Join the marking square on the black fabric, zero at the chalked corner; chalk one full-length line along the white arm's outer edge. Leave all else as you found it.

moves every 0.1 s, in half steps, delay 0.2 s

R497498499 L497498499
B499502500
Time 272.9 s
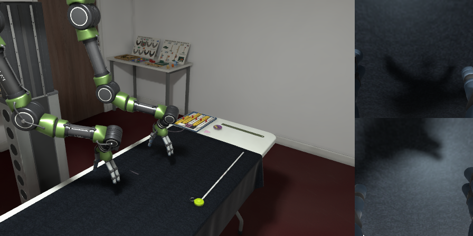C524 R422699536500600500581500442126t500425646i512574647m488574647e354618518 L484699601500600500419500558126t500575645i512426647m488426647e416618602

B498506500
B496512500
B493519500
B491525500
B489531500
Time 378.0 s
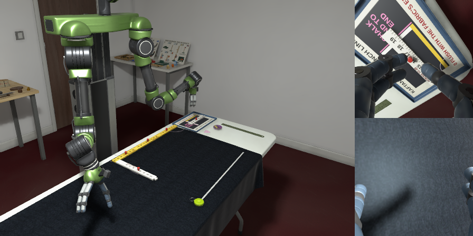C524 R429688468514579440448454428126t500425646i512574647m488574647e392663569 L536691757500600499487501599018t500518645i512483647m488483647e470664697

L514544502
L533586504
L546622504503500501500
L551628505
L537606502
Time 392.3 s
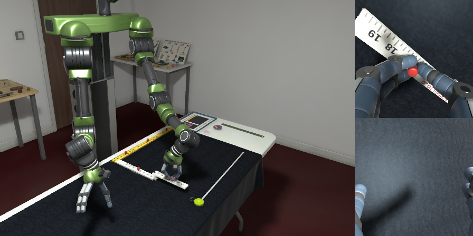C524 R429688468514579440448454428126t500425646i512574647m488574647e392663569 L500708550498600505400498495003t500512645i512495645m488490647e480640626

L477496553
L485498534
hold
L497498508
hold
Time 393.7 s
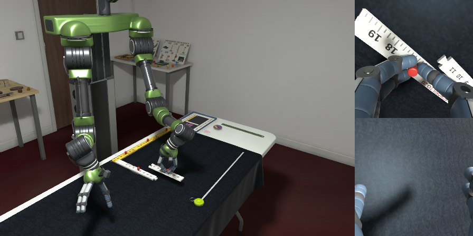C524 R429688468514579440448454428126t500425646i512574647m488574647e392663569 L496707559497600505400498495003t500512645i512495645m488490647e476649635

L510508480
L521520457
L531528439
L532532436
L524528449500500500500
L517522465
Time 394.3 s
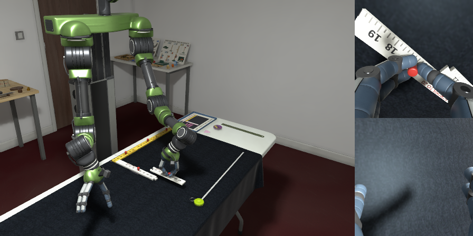C524 R429688468514579440448454428126t500425646i512574647m488574647e392663569 L498710554497600505400498495003t500512645i512495645m488490647e479643628

hold
L503504496
L499500503
hold
hold
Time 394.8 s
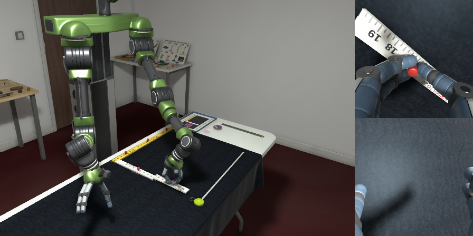C524 R429688468514579440448454428126t500425646i512574647m488574647e392663569 L502715546497600506400497495003t500512645i512495645m488490647e485626616

hold
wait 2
L498496505
hold
L498496505
hold
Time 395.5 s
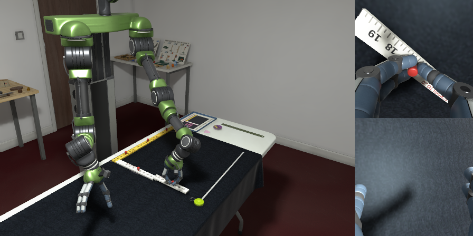C524 R429688468514579440448454428126t500425646i512574647m488574647e392663569 L502715546497600506400498495003t500512645i512495645m488490647e485627616

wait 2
L498498505
L498502505
L497502504
L498502501
L499500503500502500500
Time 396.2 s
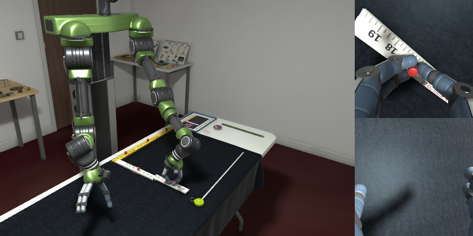C524 R429688468514579440448454428126t500425646i512574647m488574647e392663569 L502715546497600506400498495003t500512645i512495645m488490647e485627616

L502500504
L502500508
L500498509
L496498511
L495498507
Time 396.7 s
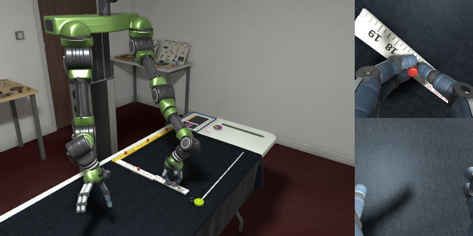C524 R429688468514579440448454428126t500425646i512574647m488574647e392663569 L502716546497600506400497496003t500512645i512495645m488490647e486623614

hold
L496498502
hold
L499498503
L500498504
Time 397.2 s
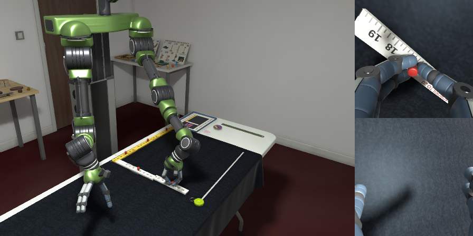C524 R429688468514579440448454428126t500425646i512574647m488574647e392663569 L502716546497600506400498496003t500512645i512495645m488490647e486624614

Li500499501m500508497e500506504
Le497512508
Le497512508
Le499500503
Le500496500
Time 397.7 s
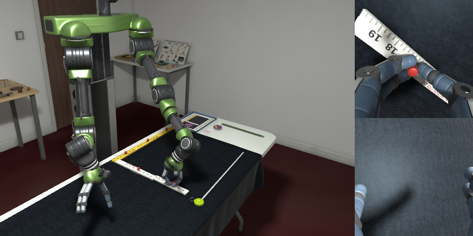C524 R429689468514579440448454428126t500425646i512574647m488574647e392664569 L502717546497600506400498496003t500512645i512495645m488490647e486623614

Le500496500
Le500496500
L498488505
L496472506i500501500m500507497
L493456514
L486444531
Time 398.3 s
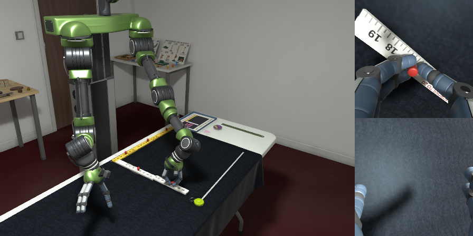C524 R429688468514579440448454428126t500425646i512574647m488574647e392664569 L502716546497600506400497496003t500512645i512495645m488490647e486625614

L479448550
L473464564
L470482567
L473492559
L480498543
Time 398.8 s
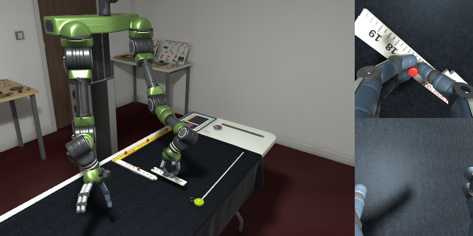C524 R429688468514579440448454428126t500425646i512574647m488574647e392664569 L499707553497600505400498496003t500512645i512495645m488490647e480642627

L490498525
hold
hold
hold
hold
hold
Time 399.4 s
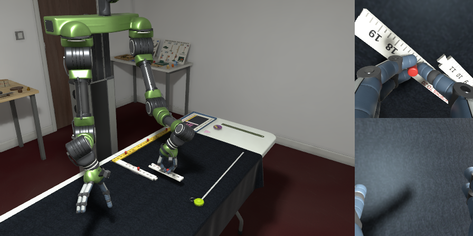C524 R429688468514579440448454428126t500425646i512574647m488574647e392664569 L496707560497600506400498496003t500512645i512495645m488490647e476649635

hold
L501500502
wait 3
L510508480499500498500
L521520457497498499500i500501499
L528530438
L529534435497498499500
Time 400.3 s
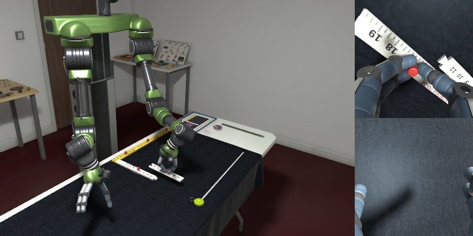C524 R429688468514579440448454428126t500425646i512574647m488574647e392664569 L497708558498600506400498495003t500512645i512495645m488490647e477646632

L526530448
L519522465
L510512484497500499500
hold
hold
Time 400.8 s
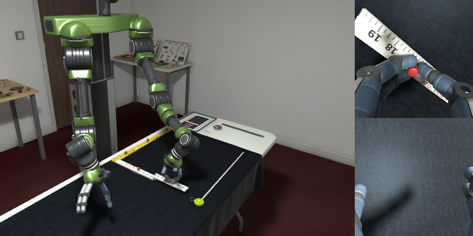C524 R429689468514579440448454428126t500425646i512574647m488574647e392664569 L502714547498600505400498495002t500513645i512496645m488490647e484631618

hold
hold
L497502504499500503500
L497504504500500504500
L497504504
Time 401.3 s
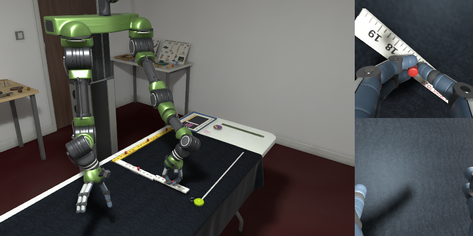C524 R429688468514579440448454428126t500425646i512574647m488574647e392664569 L502715546498600504400498495002t500513645i512496645m488490647e484630618

L496500502501500502500
L499500503
L502500504
L503498507
L501498511
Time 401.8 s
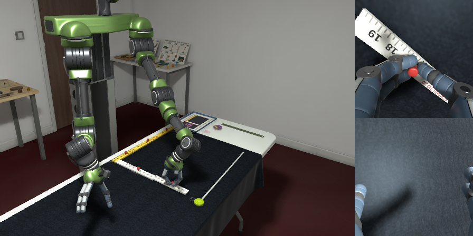C524 R429688468514579440448454428126t500425646i512574647m488574647e392664569 L502716546496600504400496495002t500513645i512496645m488490647e486625615

L496498511
L493500508
L495498503
L496498500
L500498500
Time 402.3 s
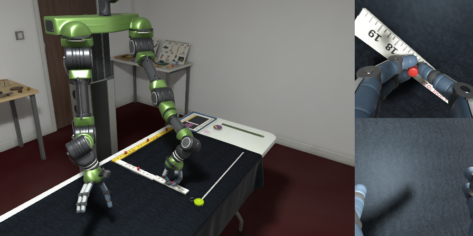C524 R429688468514579440448454428126t500425646i512574647m488574647e392664569 L502717546496600504400496495002t500512645i512496645m488490647e486628616

L502498504
hold
hold
hold
hold
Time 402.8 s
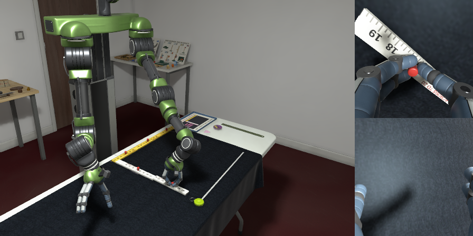C524 R429688468514579440448454428126t500425646i512574647m488574647e392664569 L502717546496600505400496495002t500513645i512496645m488490647e486625615

hold
L498500505
L498502505
L498502505e509468482
L496502506e508470485
Le504486494
L498498505t500497499m500505498e499506503
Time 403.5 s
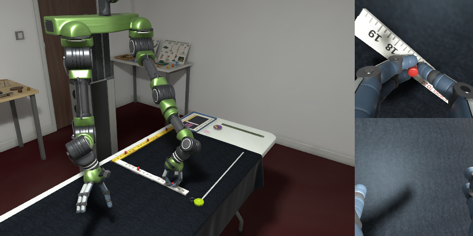C524 R429688468514579440448454428126t500425646i512574647m488574647e392664569 L502718546496600505400496495002t500513645i512496645m488490647e487622613

L498496505t500499500m500502500e498512505
Lt500501500i500499500m500499500e500508504
L498496505t500502500i500497500m500498500
Lt500503500i500496500m500497500
Lt500504500i500495501m500495500
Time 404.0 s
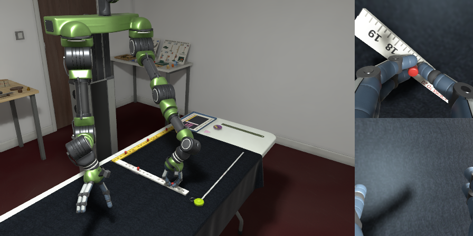C524 R429688468514579440448454428126t500425646i512574647m488574647e392664569 L502718546496600504400496495004t500514646i512495645m488489647e487623613

Lt500505500i500491501m500493500
Lt500502500
Li500494501m500495500
hold
L498496505i500498501
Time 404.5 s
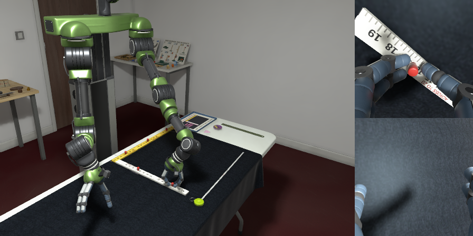C524 R429688468514579440448454428126t500425646i512574647m488574647e392664569 L502718546496600504400496495017t500519646i512486646m488483647e487623614

L498490505i500498501m500501500
L499482503i500498501m500502500
L499466503
L499450503
L498440505
L499438507
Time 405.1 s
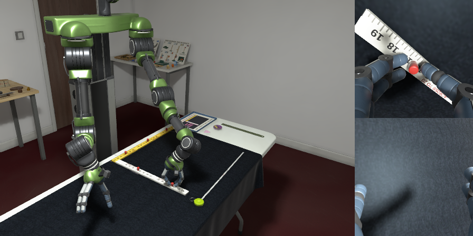C524 R429688468514579440448454428126t500425646i512574647m488574647e392664569 L502716546496600504400496495018t500518646i512483647m488482647e486627616

L498454505
L498474505
hold
hold
hold
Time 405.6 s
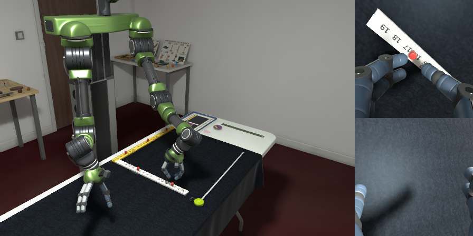C524 R429688468514579440448454428126t500425646i512574647m488574647e392664569 L502706546496600504400496495018t500518646i512483647m488483647e483634621

hold
Lt500503501i500497501m500498501
Lt500516504i500484504m500484504
Lt500536505i500468504m500464505
Lt500547500i500453500m500456501
Lt500537496i500463496m500460495
Lt500523495i500474495
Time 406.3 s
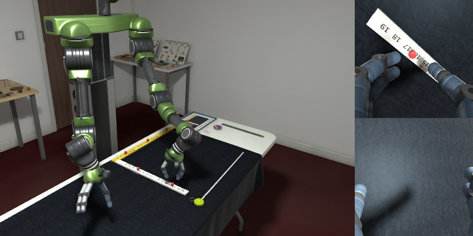C524 R429688468514579440448454428126t500425646i512574647m488574647e392664569 L502705546496600504400496495067t500543651i512461652m488458652e483634621

Lm500488496
hold
hold
Lm500499500 B498496500
B492485500
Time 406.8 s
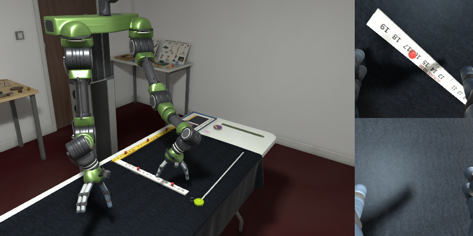C524 R429688468514579440448454428126t500425646i512574647m488574647e392664569 L502705546496600504400496495126t500575646i512427647m488427647e483634621

B485472500
B479462500
B477458500
B479461500
B485472499
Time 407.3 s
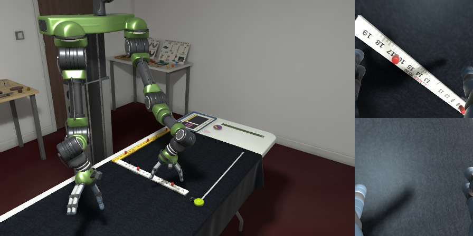C524 R419688464514578440448454428126t500425646i512574647m488574647e381664564 L492705542496600504400496495126t500575646i512427647m488426647e472635616

L510500506 B494488500
hold
hold
hold
hold
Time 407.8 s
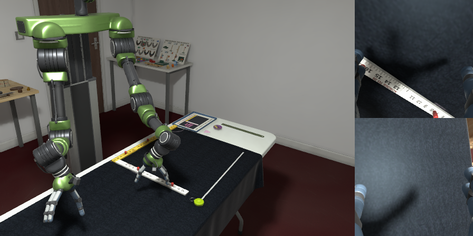C524 R406689457515579440448454428126t500425646i512574647m488574647e369664558 L479705535496600505400497495126t500575646i512427647m488426647e460634610

hold
hold
hold
hold
hold
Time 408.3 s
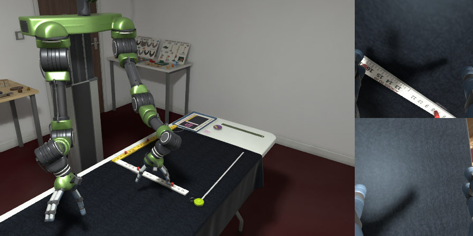C524 R406689457515579440448454428126t500425646i512574647m488574647e369664558 L478705535496600505400497495126t500575646i512427647m488426647e460634610

hold
hold
L512482503496502497500t500497500i500503500m500503500
L534464506491504495500t500489500i500511500m500512500
L562450508484508490500t500489500i500511500m500512500
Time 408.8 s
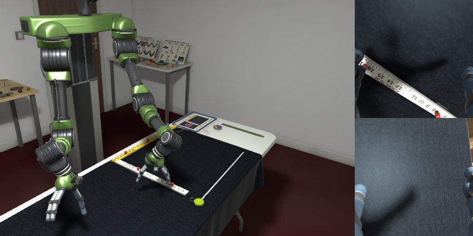C524 R406688457514579440448454428126t500425646i512574647m488574647e369664558 L479705535496600504400496495126t500575646i512427647m488426647e460635610

L581444512480510485500t500490499i500510499m500511499
L601442516475514481500t500490499i500510499m500511499
L613440519474516477500t500490500i500510500m500511500
L620442525473518475500t500489500i500511500m500512500
L623444530474520473500t500488499i500512498m500513496
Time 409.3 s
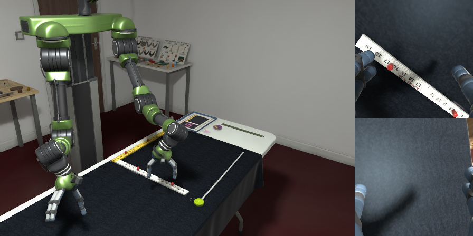C524 R406688457514579440448454428126t500425646i512574647m488574647e369664558 L494695536505600492400505501096t500558646i512444647m488445646e464638616

L621446535472520469500t500489496i500511495m500512492
L618450539471518467500t500488490i500513488m500514485
L617452546473520466500t500488488i500510490m500505494
L615454551477522465500t500496499i500502500m500500501
L614454559480524463500t500499497i500501497m500502496
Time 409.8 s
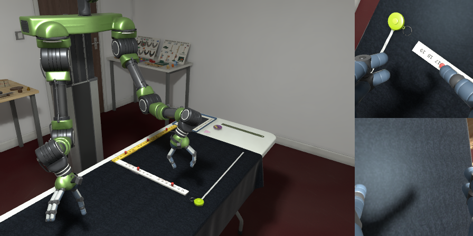C524 R406688457514579440448454428126t500425646i512574647m488574647e369664558 L519685542522593471404526511057t500539639i512464638m488466635e470641624

L612456564485526463500t500500499i500499499m500500499
L611458569489528463500t500497497i500502498m500502499
L607460575494530463500t500499496i500501496m500501497
L601464582498532463500t500501500i500500499m500500499
L598468589502534466500t500498499i500502499m500502498
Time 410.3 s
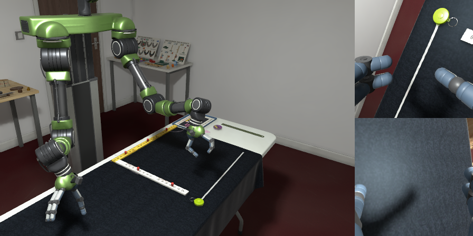C524 R406688457514579440448454428126t500425646i512574647m488574647e369664558 L541676552536582455416549522052t500535635i512466636m488466635e474643631

L592474596504536467500t500500499i500499500m500499500
L587478603508536470500t500497498i500502499m500502499
L580482608511536472500t500497499i500502499
L574488613515538475500t500499497i500501497m500501498
L568494618517538476500t500500499i500500499m500500499
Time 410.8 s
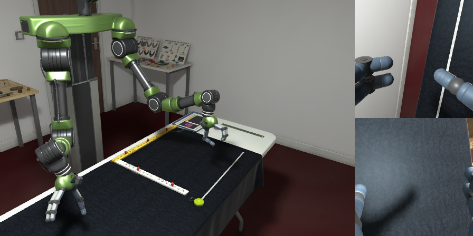C524 R406688457514579440448454428126t500425646i512574647m488574647e369664558 L562669572542572445440567543048t500533632i512467633m488468632e481644641

L561500624520538477500t500501498i500500498
L552508628520538477500
L544512630521538479500
L536520631524538480500
L531524634524536482500
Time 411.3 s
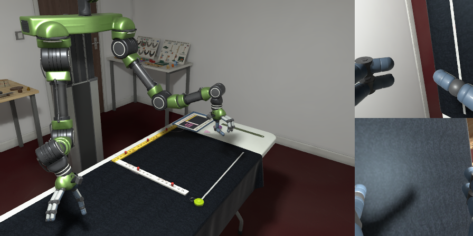C524 R406688457514579440448454428126t500425646i512574647m488574647e369664558 L574669594539572443463569562046t500532630i512469631m488469631e484644649

L524530635525536483500
L518532635527534487500
L511536634528534489500
L506540634529532491500
L499544633530530493500
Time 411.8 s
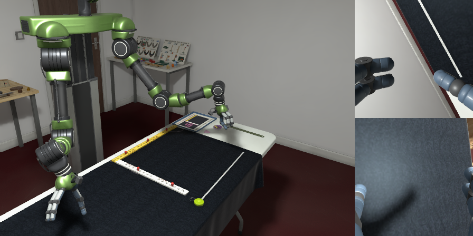C524 R406688457514579440448454428126t500425646i512574647m488574647e369664558 L581675624533578447492558581047t500533629i512469630m488469631e484648661

L497544632531530496500
L491546630532528498500
L487546630531528501500
L482548630531526501500
L480550629530526503500
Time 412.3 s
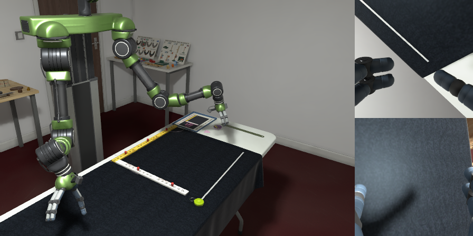C524 R406688457514579440448454428126t500425646i512574647m488574647e369664558 L581683649526586456511542590047t500533629i512469630m488469631e482651667

L476550627531526505500
L473552626532524507500
L469554626532524507500
L468554624531522510500
L463556622529522510500
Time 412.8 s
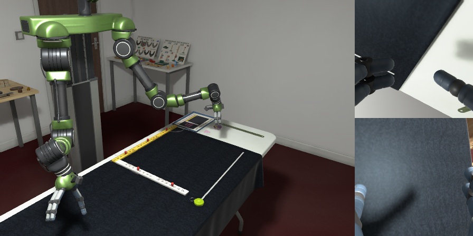C524 R407688457514579440448454428126t500425646i512574647m488574647e369664558 L576694675516595472528523593047t500533629i512469630m488469631e478653674

L463558617530520512500
L462556607528518511500
L464556592525514510500
L470550572520512508500
L478542552514508507500
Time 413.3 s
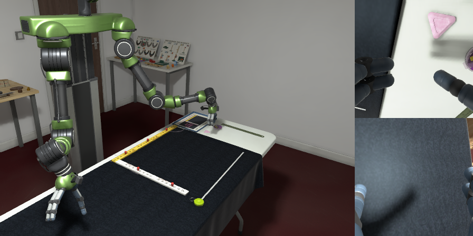C524 R407688457514579440448454428126t500425646i512574647m488574647e369664558 L568707702504600492542506591047t500533629i512469630m488469631e472656680

L486526531
L492514515505502502500
hold
hold
L498498501500500500500
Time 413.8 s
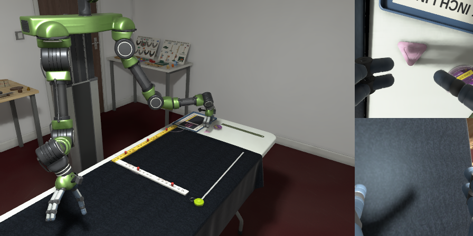C524 R407688457514579440448454428126t500425646i512574647m488574647e369664558 L565714711500600500546500589047t500533629i512469630m488469631e471657681

hold
L498506501
L497518499
L497530499
L497538499500498500500
L497540499
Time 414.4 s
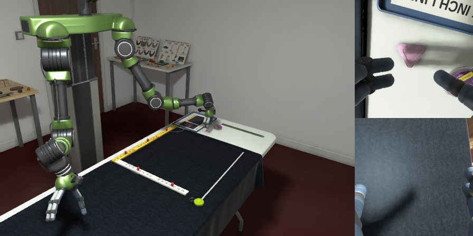C524 R407688457514579440448454428126t500425646i512574647m488574647e369664558 L565715711500600500546500589047t500533629i512469630m488469631e471657681

L497538499
L497532499
L498524501
L498516501
L498510501
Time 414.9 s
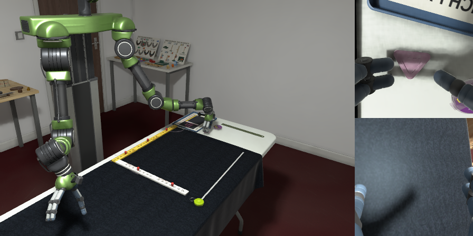C524 R407688457514579440448454428126t500425646i512574647m488574647e369664558 L564723711500600500545500589047t500533629i512469630m488469631e472656681

hold
hold
hold
Lt500495500i500505500m500505499
hold
Li500505500m500505500
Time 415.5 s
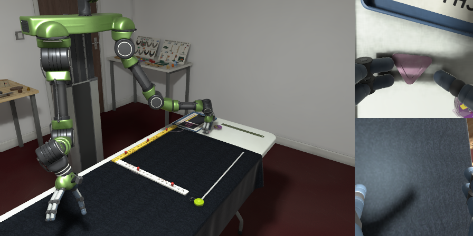C524 R406688457514579440448454428126t500425646i512574647m488574647e369664558 L564725711500600500545500589046t500532629i512469630m488469631e472656681

Lt500495500i500505500m500505500
Li500505500m500505500
Lt500496500i500505500m500505500
Lt500496500i500505500m500505500
Lt500496500i500499500m500505500
